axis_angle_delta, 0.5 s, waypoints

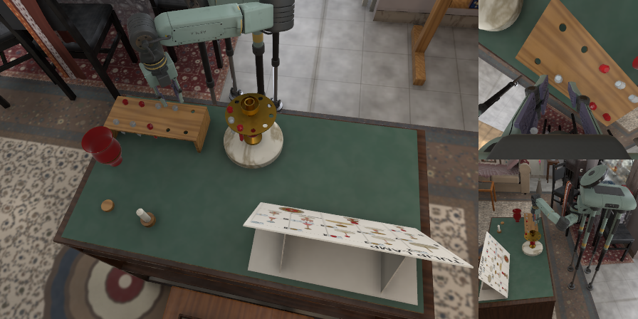R 620 58 142, 0 1 -100, 77 -64 -1, 36. Base. Camera 1116 559 920, -41 -25 -88, -37 92 -9

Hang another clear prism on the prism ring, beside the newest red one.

position: 0.1 0.0 -3.5; rotation: -0.49 -0.14 -0.86 0.3
base: 0.0 0.0 0.0
